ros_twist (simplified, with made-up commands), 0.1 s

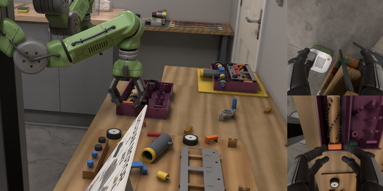R 373 -67 52, 1 0 -100, 100 -5 1, 39, tips 18 -27 145, 18 28 146, -18 26 146, -18 -26 146. L 90 529 57, 0 0 -100, 92 39 0, 126, tips 18 74 147, 18 -74 147, -18 -74 147, -18 74 147. Base. Camera 518 -1261 524, -7 93 -35, 99 9 4

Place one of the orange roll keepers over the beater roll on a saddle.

right_twist: {linear: {x: -0.004, y: 0.000, z: -0.001}, angular: {x: 0.00, y: 0.00, z: 0.00}}
right_gripper: {position: 0.056}
right_thumb: {thumb_x: -0.002, thumb_y: -0.011, thumb_z: 0.003}
right_index: {index_x: 0.000, index_y: 0.026, index_z: 0.006}
right_middle: {middle_x: 0.000, middle_y: 0.000, middle_z: 0.000}
right_ring: {ring_x: 0.000, ring_y: 0.000, ring_z: 0.000}
left_twist: {linear: {x: 0.000, y: 0.000, z: 0.000}, angular: {x: 0.00, y: 0.00, z: 0.00}}
left_gripper: {position: 0.126}
left_thumb: {thumb_x: 0.000, thumb_y: 0.000, thumb_z: 0.000}
left_index: {index_x: 0.000, index_y: 0.000, index_z: 0.000}
left_middle: {middle_x: 0.000, middle_y: 0.000, middle_z: 0.000}
left_ring: {ring_x: 0.000, ring_y: 0.000, ring_z: 0.000}
cmd_vel: {linear: {x: 0.000, y: 0.000}, angular: {z: 0.00}}
